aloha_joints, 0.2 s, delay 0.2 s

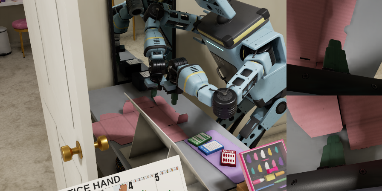R joints 143 11 -136 107 98 -62 -11, 459 -139 15, 4 -29 -96, 99 10 1, 0. L joints 98 33 -71 119 76 -94 -4, 428 82 79, 2 -17 -98, -100 -9 0, 0. Torso joints 352. Base. Camera 1030 1490 875, -27 -85 -44, -95 32 -3
[1.704, 0.574, -1.236, 2.076, 1.325, -1.645, -0.063, 0.00, 2.490, 0.190, -2.381, 1.866, 1.715, -1.078, -0.198, 0.00, 0.352, 0.000, 0.000, 0.000]

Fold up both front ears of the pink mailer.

[1.727, 0.762, -1.220, 2.153, 1.381, -1.752, -0.154, 0.00, 2.489, 0.189, -2.380, 1.865, 1.716, -1.079, -0.199, 0.00, 0.352, 0.000, 0.000, 0.000]
